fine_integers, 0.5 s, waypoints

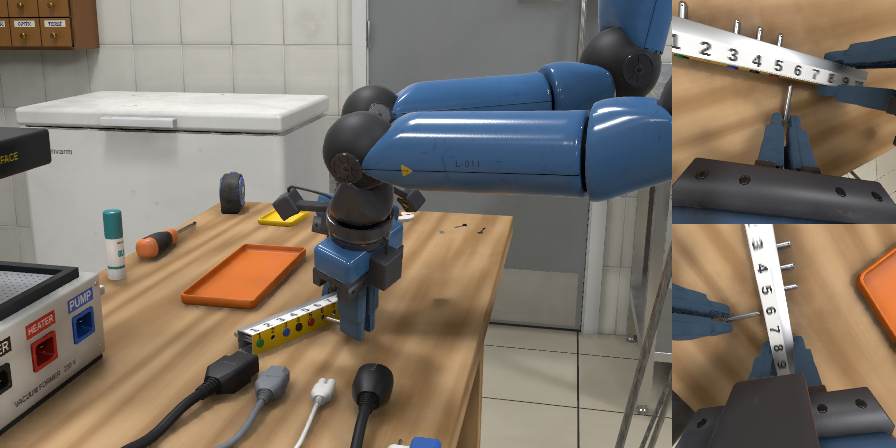R 460 -43 19, 14 22 -97, 84 -54 0, 25. L 430 37 21, 7 -35 -94, -52 -81 26, 9. Camera 305 908 372, 16 -95 -26, -99 -17 -1
46015,-4273,1909,-26266,-14400,-3459,2494,43046,3737,2128,27106,-7453,2337,869

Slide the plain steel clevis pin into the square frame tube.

46009,-4268,1915,-26273,-14396,-3476,0,43636,3448,2186,27066,-7567,2318,0
